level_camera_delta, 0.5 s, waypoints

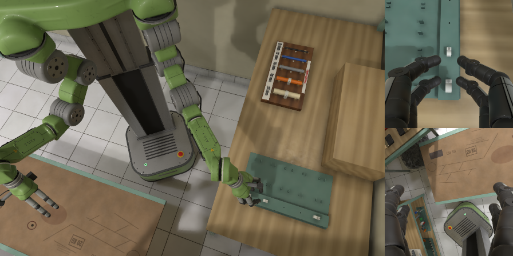R -650 957 143, 6 95 -29, -83 21 51, 126, tips 18 -74 147, 18 74 147, -18 74 147, -18 -74 147. L 173 1012 166, 54 82 -19, -34 0 -94, 23, tips 18 19 147, 18 -20 147, -18 -19 147, -18 20 147. Base. Camera 1094, -6 91 41, 100 7 0

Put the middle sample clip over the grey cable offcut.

R499500500500500500500t500500500i500500500m500500500r500500500 L501533499500501500501t500500500i500500500m500500500r500500500 B500500500
